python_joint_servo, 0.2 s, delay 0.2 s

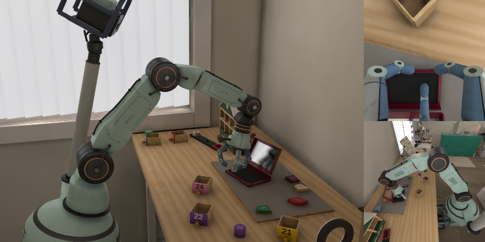R joints -4 21 85 -4 75 -70, 480 15 800, -25 -7 -97, 24 96 -13, 45, tips 0 -30 133, 26 15 133, -26 15 133. Torso joints 52. Base. Camera -23 -1342 1467, 21 93 -31, 97 -23 -1
arm.servo_j([-0.062, 0.363, 1.478, -0.070, 1.317, -1.226])
arm.gripper.move(0.045)
arm.move_thumb(0.000, -0.030, 0.133)
arm.move_index(0.026, 0.015, 0.133)
arm.move_middle(-0.026, 0.015, 0.133)
torso.move(0.052)
base.move(0.000, 0.000, 0.000)

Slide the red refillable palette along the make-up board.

arm.servo_j([-0.021, 0.365, 1.497, -0.108, 1.292, -1.361])
arm.move_thumb(0.000, -0.031, 0.133)
